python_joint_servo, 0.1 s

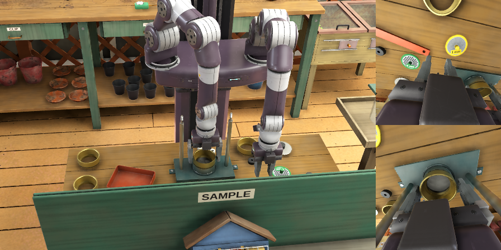R joints -29 30 59 90 6 1 23, 305 -54 61, 0 0 -100, 0 -100 0, 94. L joints -8 55 11 105 1 9 8, 424 139 87, 0 0 -100, 1 -100 0, 36. Torso joints 826. Base. Camera 1502 -272 1168, -78 10 -62, 11 99 2
right.servo_j([-0.504, 0.519, 1.035, 1.574, 0.110, 0.009, 0.394])
right.gripper.move(0.094)
left.servo_j([-0.138, 0.956, 0.193, 1.838, 0.010, 0.150, 0.137])
left.gripper.move(0.036)
torso.move(0.826)
base.move(0.000, 0.000, 0.000)

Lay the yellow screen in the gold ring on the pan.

right.servo_j([-0.502, 0.480, 0.980, 1.654, 0.081, 0.023, 0.415])
left.servo_j([-0.166, 0.976, 0.194, 1.802, 0.007, 0.166, 0.168])
torso.move(0.827)
